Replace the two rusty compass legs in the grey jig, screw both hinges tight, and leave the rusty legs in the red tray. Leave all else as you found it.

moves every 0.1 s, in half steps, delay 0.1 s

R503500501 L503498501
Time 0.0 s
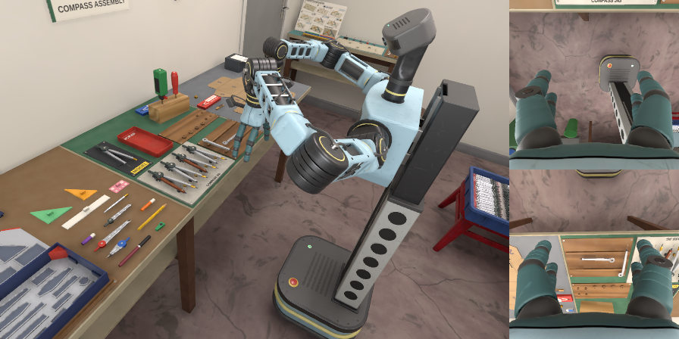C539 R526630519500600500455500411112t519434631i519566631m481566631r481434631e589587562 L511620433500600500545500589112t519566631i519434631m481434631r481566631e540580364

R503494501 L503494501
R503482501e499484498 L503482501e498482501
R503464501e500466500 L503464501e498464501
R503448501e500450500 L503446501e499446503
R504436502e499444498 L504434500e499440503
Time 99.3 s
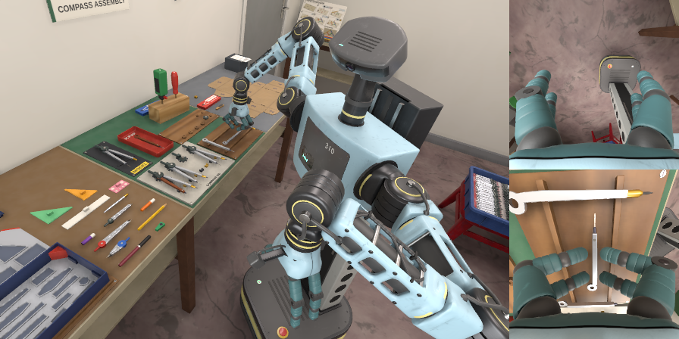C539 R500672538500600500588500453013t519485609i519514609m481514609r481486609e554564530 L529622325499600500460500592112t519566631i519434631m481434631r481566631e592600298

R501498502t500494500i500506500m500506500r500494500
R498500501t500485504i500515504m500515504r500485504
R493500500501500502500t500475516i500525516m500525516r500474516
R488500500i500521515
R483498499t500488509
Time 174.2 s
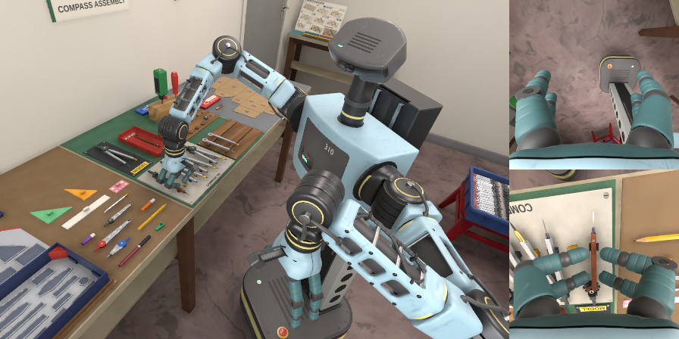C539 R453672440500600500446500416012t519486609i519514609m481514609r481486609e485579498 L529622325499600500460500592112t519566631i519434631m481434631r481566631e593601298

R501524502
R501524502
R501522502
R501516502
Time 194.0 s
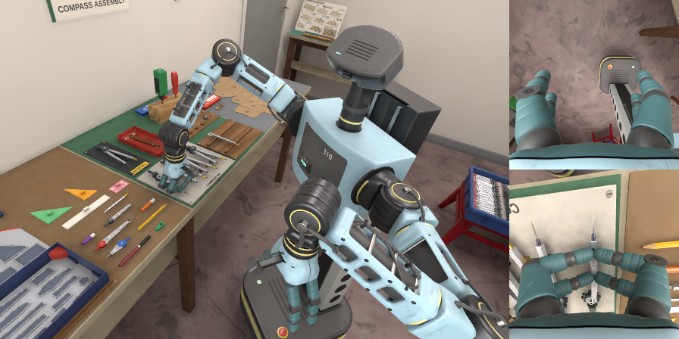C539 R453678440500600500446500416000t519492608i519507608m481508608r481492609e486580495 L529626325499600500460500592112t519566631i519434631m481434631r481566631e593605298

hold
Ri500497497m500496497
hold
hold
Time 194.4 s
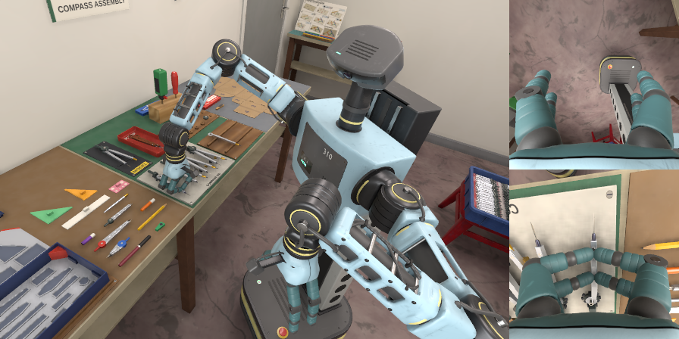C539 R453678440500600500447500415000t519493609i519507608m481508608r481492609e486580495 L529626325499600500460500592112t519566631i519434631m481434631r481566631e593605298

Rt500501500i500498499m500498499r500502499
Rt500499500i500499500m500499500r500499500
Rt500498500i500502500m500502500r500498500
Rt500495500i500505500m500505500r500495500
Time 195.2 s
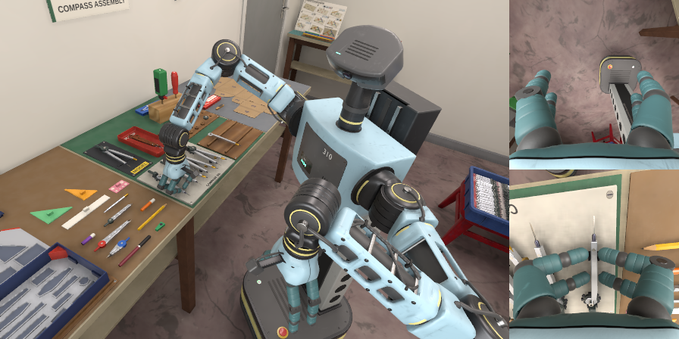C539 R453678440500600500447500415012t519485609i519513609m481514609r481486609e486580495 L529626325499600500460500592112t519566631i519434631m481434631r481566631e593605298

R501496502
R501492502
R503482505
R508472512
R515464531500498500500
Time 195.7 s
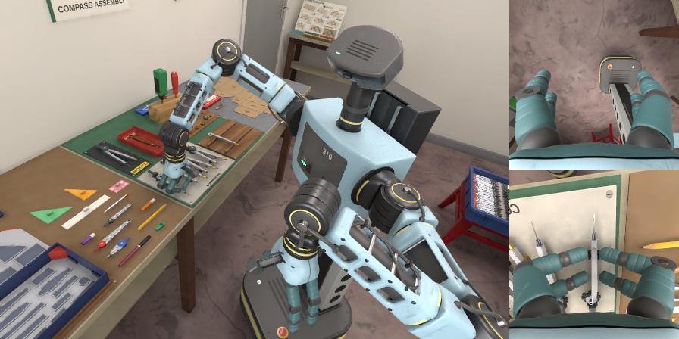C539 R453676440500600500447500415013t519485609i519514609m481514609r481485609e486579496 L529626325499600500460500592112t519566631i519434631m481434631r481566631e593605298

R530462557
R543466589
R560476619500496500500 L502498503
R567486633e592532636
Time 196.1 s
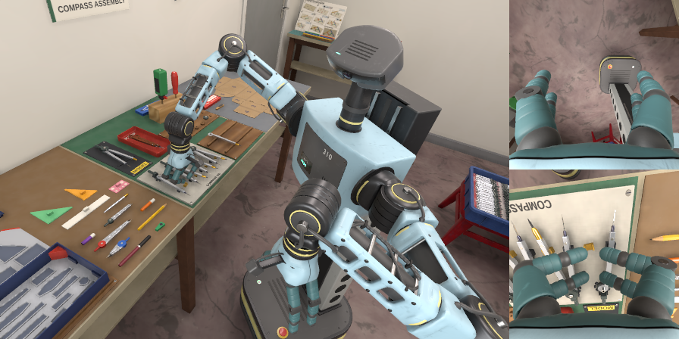C539 R458670450500600500447499415013t519485609i519514609m481514609r481485609e495578511 L529626325499600500460500592112t519566631i519434631m481434631r481566631e593605298

R568494632502496499500e601550630
R567500623503496498500e605522597
R571502625503494498500e616472561
R577502638e630426528
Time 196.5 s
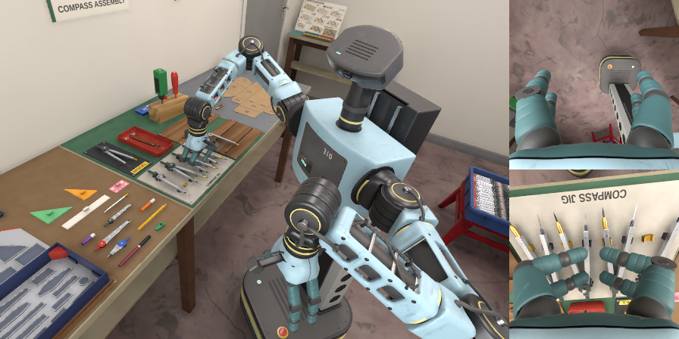C539 R469670472499600499450499414013t519485609i519514609m481514609r481485609e513582530 L529626325499600500460500592112t519566631i519434631m481434631r481566631e593605298

R581498652503496498500e640410507
R583498658502498499500e640420493
R579498652502498499500
R572498642502498499500
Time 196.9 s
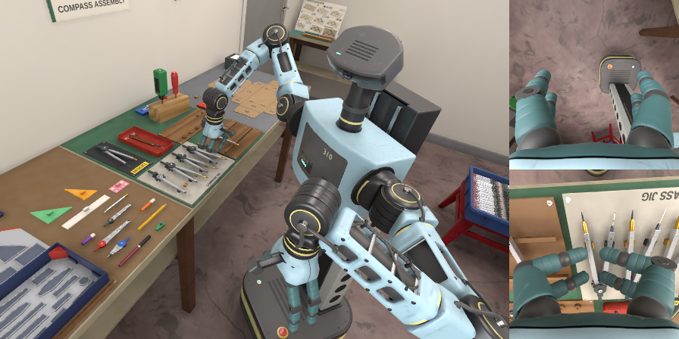C539 R481670496500600499452499412013t519485609i519514609m481514609r481485609e536569531 L529626325499600500460500592112t519566631i519434631m481434631r481566631e592605298

R561500618
R548504593502498499500
R531504559
R517504534
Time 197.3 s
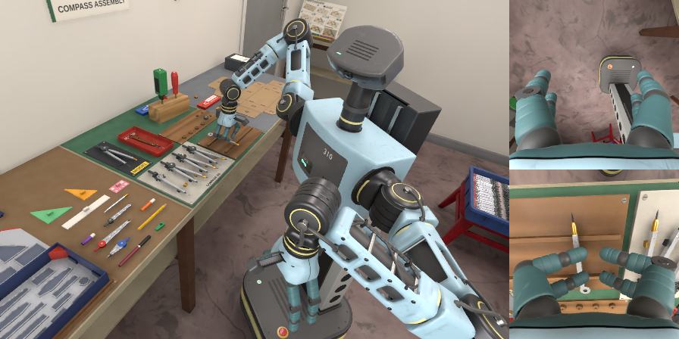C539 R491670515500600499454499411013t519485609i519514609m481514609r481485609e549566529 L529626325499600500460500592112t519566631i519434631m481434631r481566631e592605298

hold
hold
hold
hold
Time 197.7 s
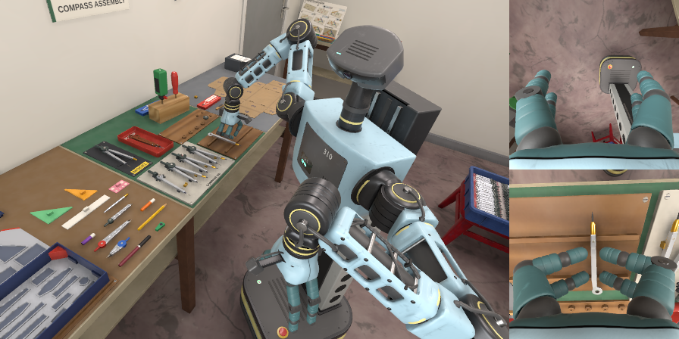C539 R492671518500600499454500411013t519485609i519514609m481514609r481485609e549566529 L529626325499600500460500592112t519566631i519434631m481434631r481566631e592605298

R501508502
R502518503
R500524504501498502500
R502526503
R501524502
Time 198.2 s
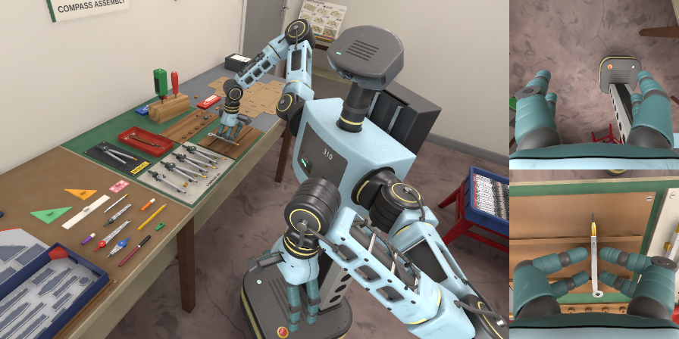C539 R492674518500600500454500411013t519485609i519514609m481514609r481485609e547567530 L529626325499600500460500592112t519566631i519434631m481434631r481566631e592605298

R502522499500500500500
R502518499
R502514499
hold
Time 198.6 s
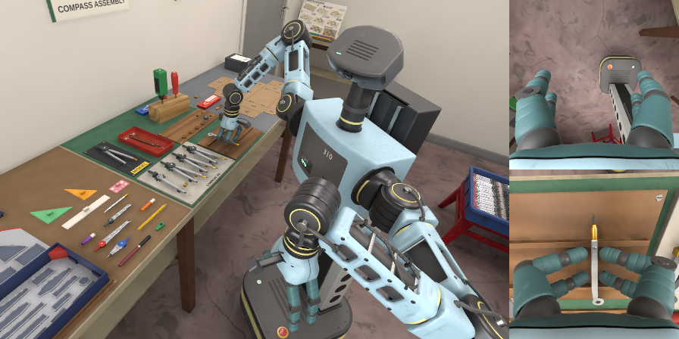C539 R492677518500600500454500411013t519485609i519514609m481514609r481485609e544568531 L529626325499600500460500592112t519566631i519434631m481434631r481566631e592605298

hold
hold
Rt500505500i500495500m500495500r500505500
hold
Rt500505500i500495500m500495500r500505500
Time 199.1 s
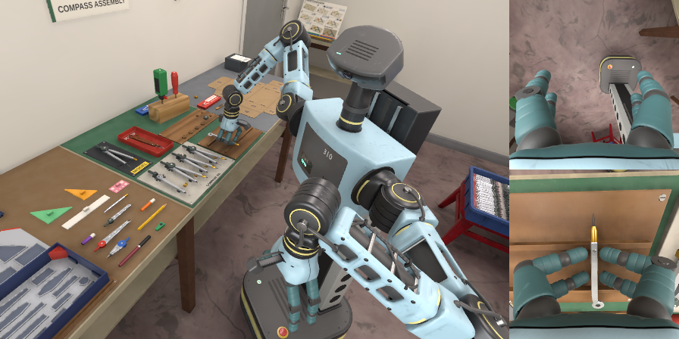C539 R492678518500600500454500411009t519487609i519512609m481513609r481487609e544568531 L529626325499600500460500592112t519566631i519434631m481434631r481566631e592605298

Rt500505500i500495500
Rt500501498i500498498m500498498r500502498
Rt500502497i500496496m500495496r500505496
Rt500504496i500494494m500493494r500507494
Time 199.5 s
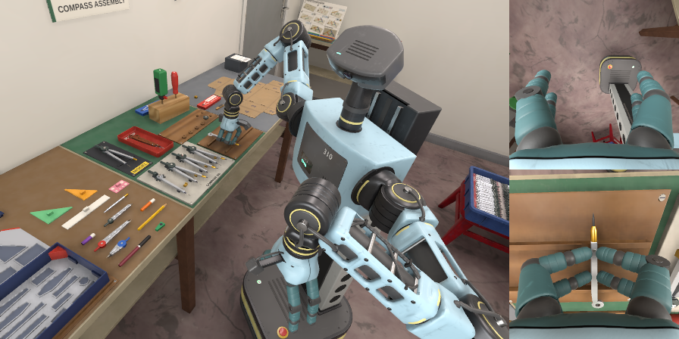C539 R492678518500600500454500411004t519490609i519510609m481510609r481489609e544568531 L529626325499600500460500592112t519566631i519434631m481434631r481566631e592605298

Rt500504497m500494495
Ri500495497m500494496r500506496
hold
hold
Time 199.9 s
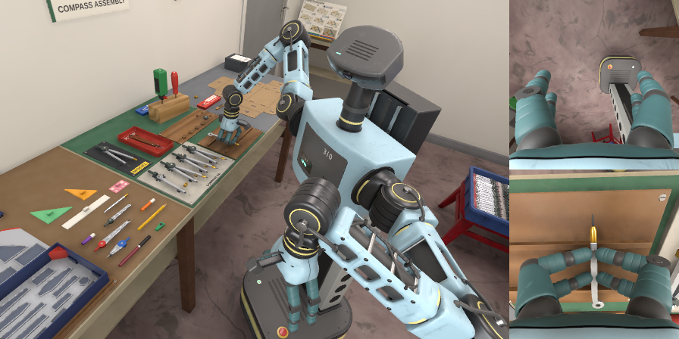C539 R492678518500600500454500411003t519491608i519509608m481510608r481490609e544568531 L529626325499600500460500592112t519566631i519434631m481434631r481566631e592605298

hold
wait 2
R503498501
hold
R503496501
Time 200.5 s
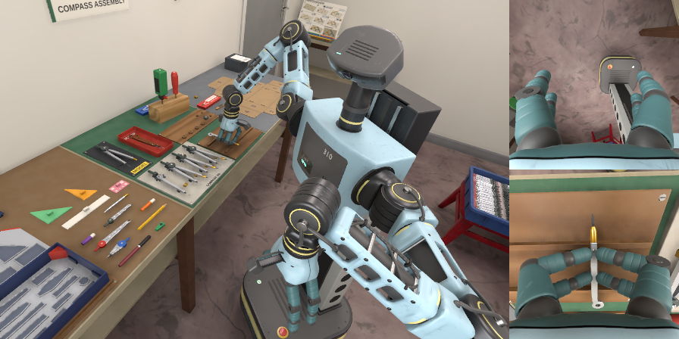C539 R492678518500600500454500411003t519491608i519509608m481510608r481490609e544568531 L529626325499600500460500592112t519566631i519434631m481434631r481566631e592605298

R501494502
R501492502m500495497
R501490502t500501500i500498499m500497499r500503498
R503484501i500497498m500497498r500504498
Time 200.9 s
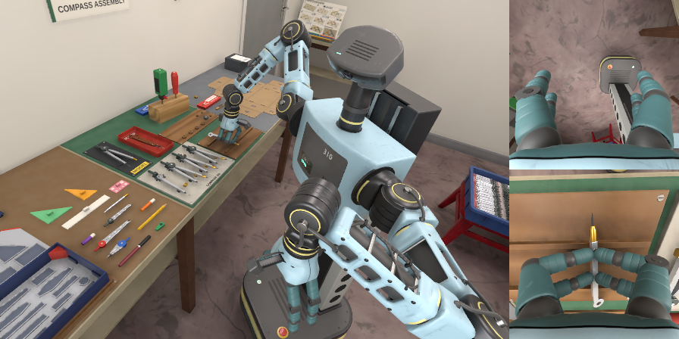C539 R492677518500600500454500411000t519492607i519508608m481508608r481492608e545568530 L529626325499600500460500592112t519566631i519434631m481434631r481566631e592605298

R503476501
R502472499m500496497
R502472499r500503498
R502476499
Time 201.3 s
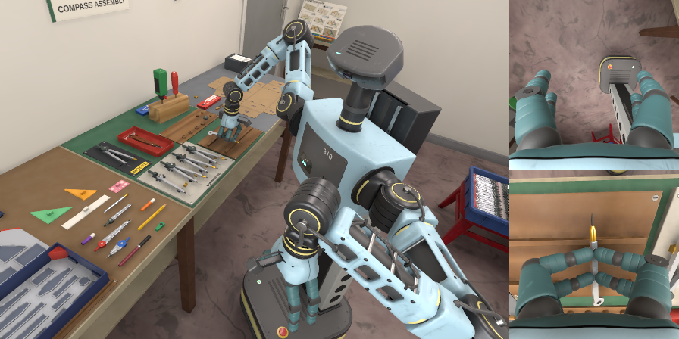C539 R492673518500600500454500411000t519492608i519508608m481509608r481492607e548566529 L529626325499600500460500592112t519566631i519434631m481434631r481566631e592605298

hold
hold
hold
R501498502
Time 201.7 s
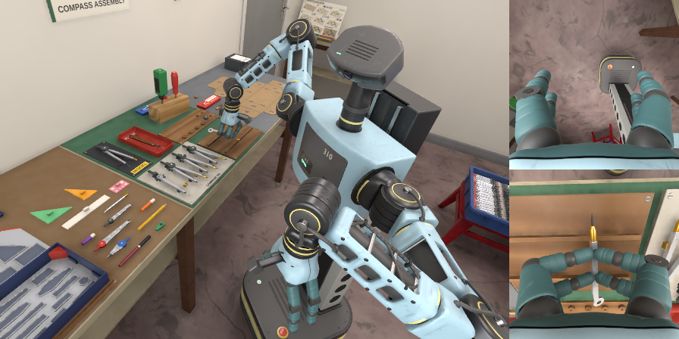C539 R492671518500600500454500411000t519492608i519508608m481509608r481492607e549566529 L529626325499600500460500592112t519566631i519434631m481434631r481566631e592605298

Rm500496496
Ri500496497r500502499
R498498494i500497497
R494496483i500497498m500496497
R481494460500498500500
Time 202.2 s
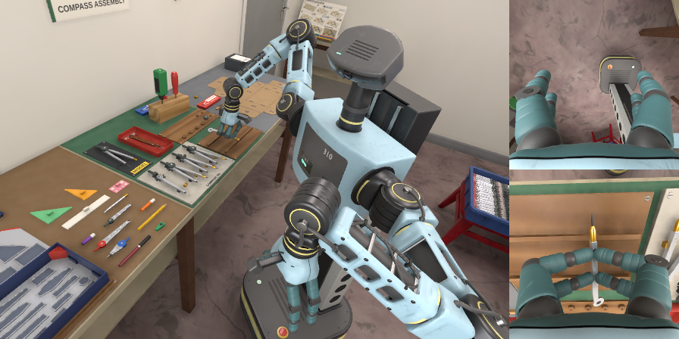C539 R492671517500600500454500411000t519492608i519508608m481508608r481492607e549566529 L529626325499600500460500592112t519566631i519434631m481434631r481566631e592605298

R467492431500496500500i500498498m500497497r500501499
R449492399500494500500r500501500
R437494372500494500500e399530513
R427496354500494500500
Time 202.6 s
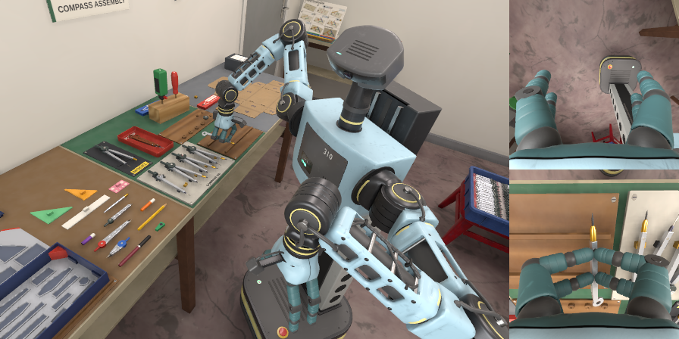C539 R484670503500600501457501410000t519492608i519508608m481508608r481492608e538569531 L529626325499600500460500592112t519566631i519434631m481434631r481566631e592605298

R424498345498494501500t501500500m500497498
R429498353498494501500t500499500
R440498374497496502500t499500500e387622506
R449498399498498504500e406602491
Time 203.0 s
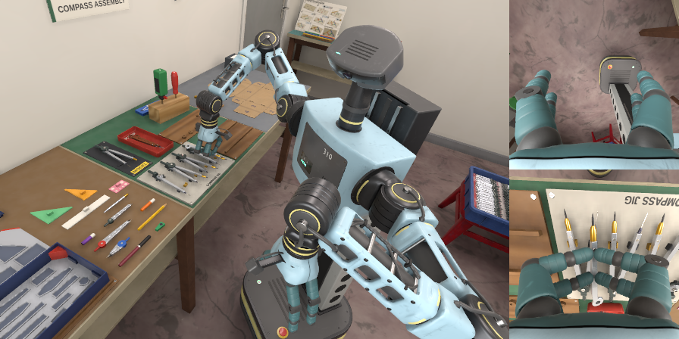C539 R472669478501600501460502408000t519491608i519507607m481508608r481491608e516585533 L529626325499600500460500592112t519566631i519434631m481434631r481566631e592605298

R454498413t500501500e416528459
R448498405498498504500e411462417
R443500385498496501500
R448504382497494499500
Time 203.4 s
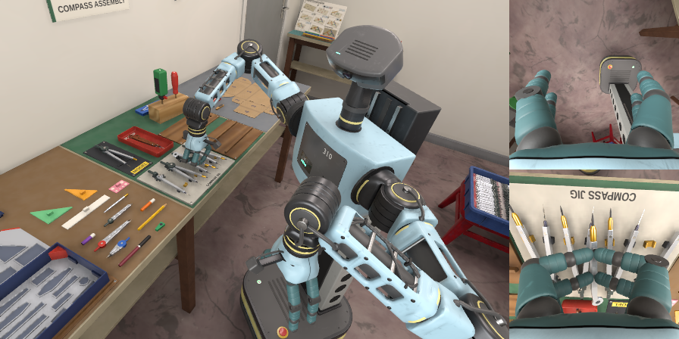C539 R463669463500600502461502408000t519492608i519508607m481508608r481491608e501584521 L529626325499600500460500592112t519566631i519434631m481434631r481566631e592605298

R457510397496494500500
R473510432
R486510466r500502499
R494506487497498502500t500502499i500497499m500498499r500504498
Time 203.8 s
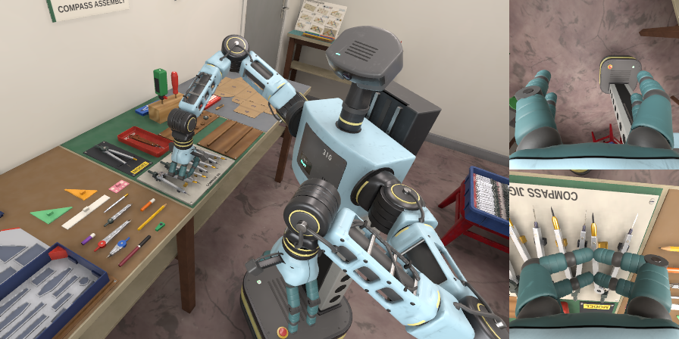C539 R457671449500600501463501407000t519492608i519507606m481506607r481492608e492580507 L529626325499600500460500592112t519566631i519434631m481434631r481566631e592605298

hold
Rt500502499m500498499
Rt500502499
hold
hold
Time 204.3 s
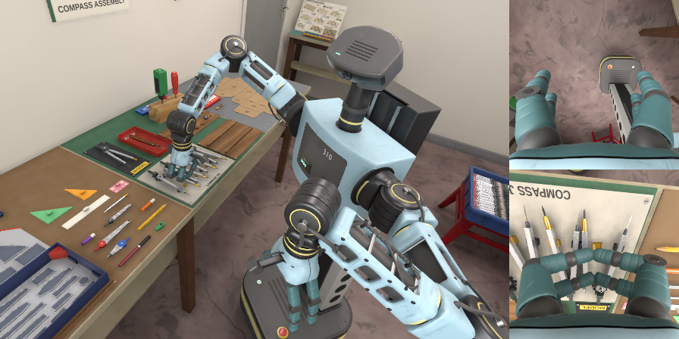C539 R457671448500600500463500407000t519493608i519506607m481506607r481494607e491580507 L529626325499600500460500592112t519566631i519434631m481434631r481566631e592605298

R499500503t500501500i500499500m500499500r500501499
R496500505502500499500t500498501i500502502m500502502r500498501
R492500510503502498500t500497501i500504502m500504502r500496501
R485502514505502497500t500497501i500504502
R480504520506504498500r500498501
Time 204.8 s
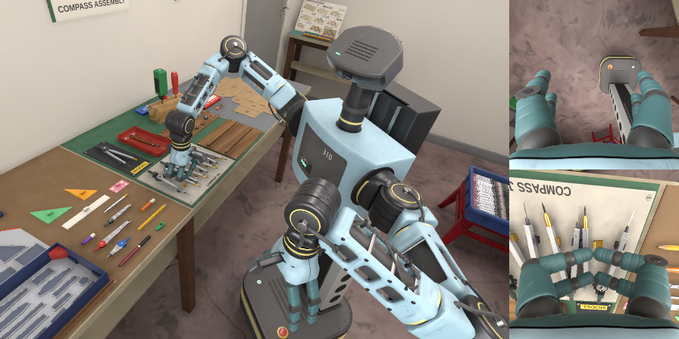C539 R456672450501600501463502407002t519491609i519509608m481509608r481491608e491580507 L529626325499600500460500592112t519566631i519434631m481434631r481566631e592605298

R475508523508504497500
R471510526508504497500
R470512527509504496500
R473512525508504497500
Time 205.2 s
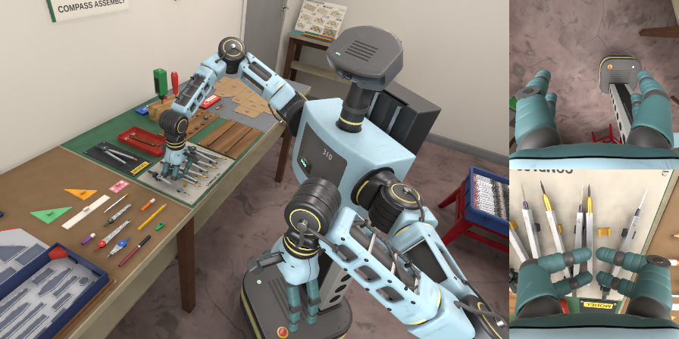C539 R451673454503600506461507408004t519490609i519510609m481510609r481490609e489582505 L529626325499600500460500592112t519566631i519434631m481434631r481566631e592605298

R478512521506502498500
R486510516504502500500
R492506510
hold
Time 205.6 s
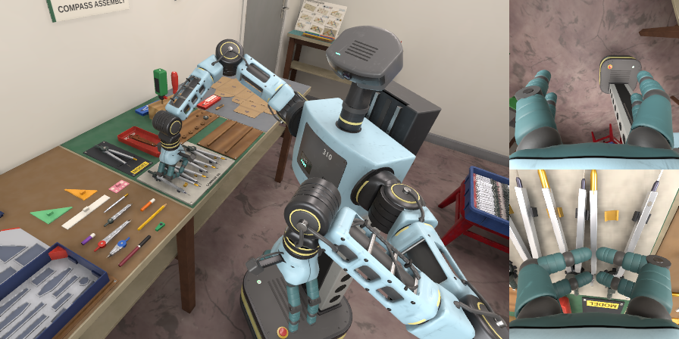C539 R448675457504600509460510409004t519490609i519510609m481510609r481490609e488583503 L529626325499600500460500592112t519566631i519434631m481434631r481566631e593605298

R499500503
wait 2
R501504502502500499500
R501508502
R501512502
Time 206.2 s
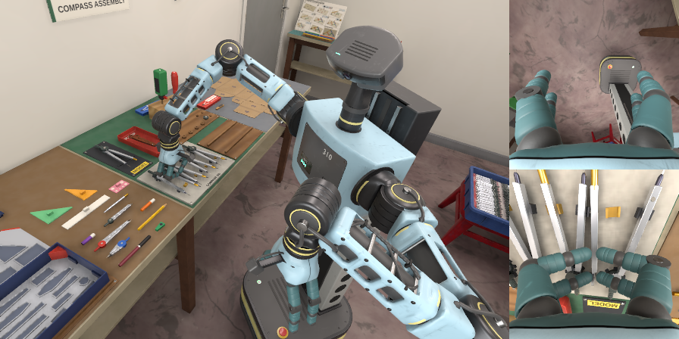C539 R447676457504599509460510409004t519490609i519510609m481510609r481490609e488583503 L529626325499600500460500592112t519566631i519434631m481434631r481566631e592605298

R503512501
R503512501
R503510501
R501508502
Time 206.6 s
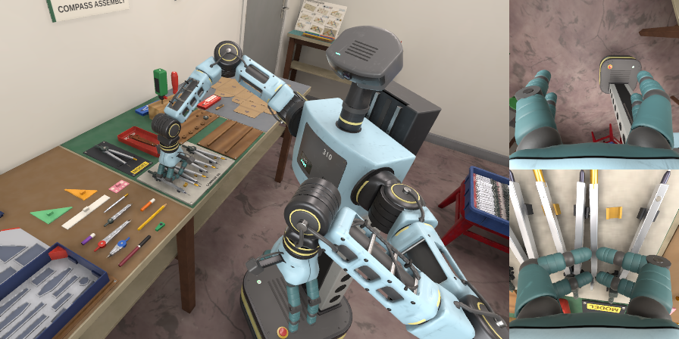C539 R447678457505599510460511409004t519490609i519510609m481510609r481490609e487584502 L529626325499600500460500592112t519566631i519434631m481434631r481566631e592605298

R501506502
hold
hold
hold
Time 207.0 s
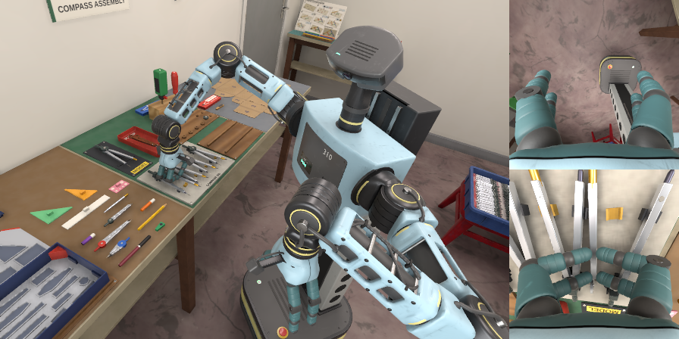C539 R447679457505599510460511409004t519490608i519510609m481510609r481490609e487584502 L529626325499600500460500592112t519566631i519434631m481434631r481566631e593605298

Rt500504501i500495500m500495500
hold
Rt500502501i500495500
Rt500500499i500499498m500499499r500502499
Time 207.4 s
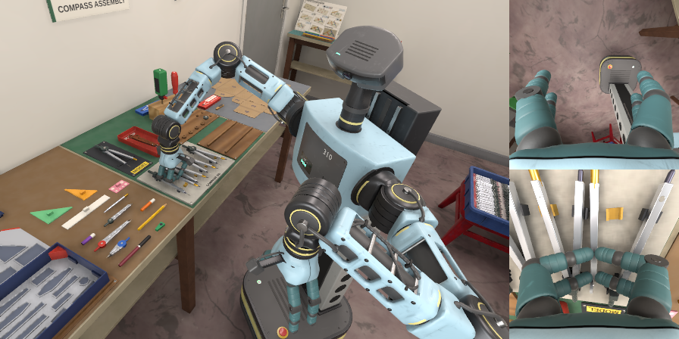C539 R447678457505599510460511409000t519492610i519507610m481507609r481490609e487584502 L529626325499600500460500592112t519566631i519434631m481434631r481566631e592605298

Rt500502497i500497496m500498497r500504497
Ri500497497
Ri500498498r500503498
Ri500497498m500499499
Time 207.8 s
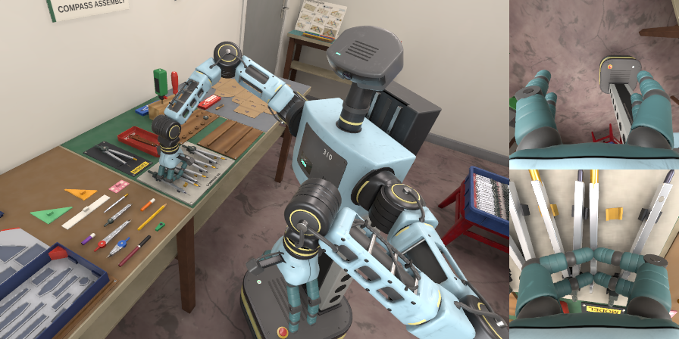C539 R447679457504599510460511409000t519492608i519507608m481507607r481491607e487584502 L529626325499600500460500592112t519566631i519434631m481434631r481566631e592605298

R501502502
Rt500503498i500496498m500497499r500503499
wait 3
R501500502
R501498502
R501496502
R501494502
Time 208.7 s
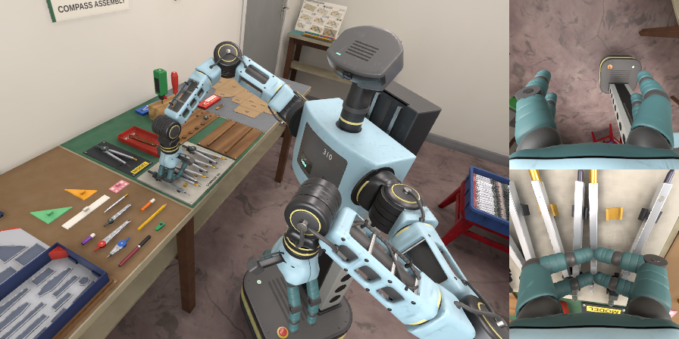C539 R447679457504599510460511409000t519492608i519507608m481507608r481492608e487584502 L529626325499600500460500592112t519566631i519434631m481434631r481566631e592605298

R502490499
R502486499
R502484499
R500486500
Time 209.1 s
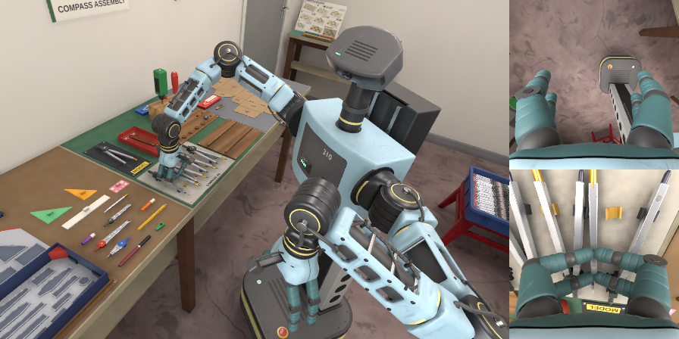C539 R447677457505599510460511409000t519492608i519507609m481507608r481492608e487583502 L529626325499600500460500592112t519566631i519434631m481434631r481566631e592605298

R500488500
R500490500
hold
hold
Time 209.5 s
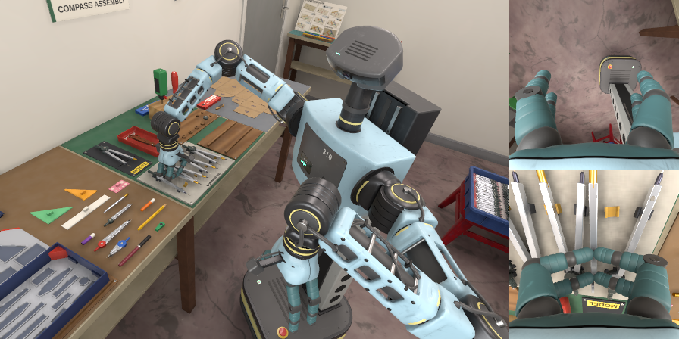C539 R447675457505599510460511409000t519492608i519507609m481507608r481492608e488583503 L529626325499600500460500592112t519566631i519434631m481434631r481566631e592605298

hold
hold
R503490501
R503482501r500502499
R504474502m500498498
